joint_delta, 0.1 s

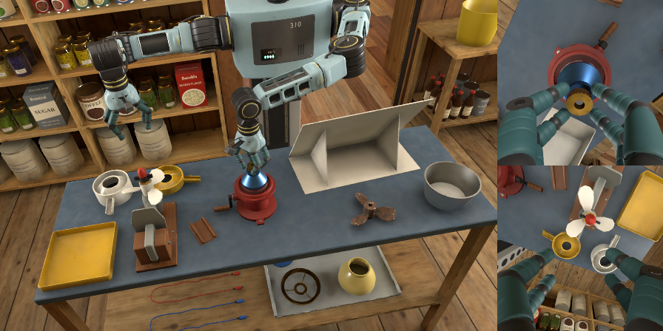R joints 123 100 -100 112 -87 113 -100, 335 -482 1157, 0 0 -100, 39 -92 0, 60, tips 18 -38 131, 19 38 131, -19 40 131, -19 -40 131. L joints 91 -17 -100 64 -84 81 -62, 404 -162 1008, -1 1 -100, -79 -62 1, 24, tips 18 20 131, 19 -20 131, -19 -20 131, -19 20 131. Torso joints 787. Base. Camera 1227 -234 1783, -73 5 -68, 14 99 -8

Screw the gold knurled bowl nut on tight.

R500500500500500500500501t500500500i500500500m500500500r500500500 L507499493501510495876499t500500500i500500500m500500500r500501500 B500500500
